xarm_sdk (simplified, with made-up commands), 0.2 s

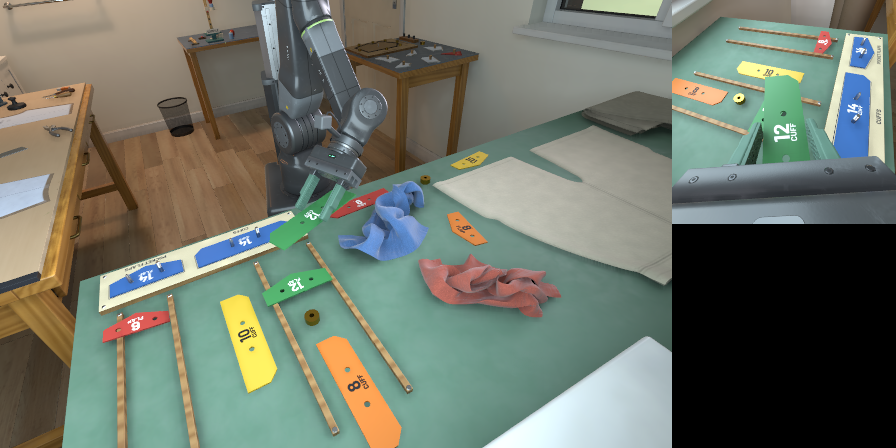R 446 -12 895, 50 -61 -61, -77 -63 0, 54. Base. Camera 1024 -43 1302, -78 10 -61, 18 98 -8
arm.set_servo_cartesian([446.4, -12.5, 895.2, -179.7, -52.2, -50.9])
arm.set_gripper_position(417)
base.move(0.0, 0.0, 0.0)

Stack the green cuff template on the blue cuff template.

arm.set_servo_cartesian([424.8, -63.8, 893.0, -179.7, -52.2, -58.4])
arm.set_gripper_position(356)
